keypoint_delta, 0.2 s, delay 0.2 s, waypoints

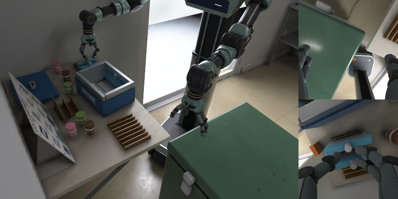R -306 804 1283, -3 100 -7, -93 -5 -37, 24, tips 0 -21 146, 12 20 147, -12 20 147. L 208 720 686, 0 100 0, -81 0 58, 126, tips 0 75 145, 12 -74 147, -12 -74 147. Base. Camera 1806, 4 66 75, 100 -7 0

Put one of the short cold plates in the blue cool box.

R500533500497500499505501502t500500500i500501500m500501500 L501500500499500501499500501 B499499500
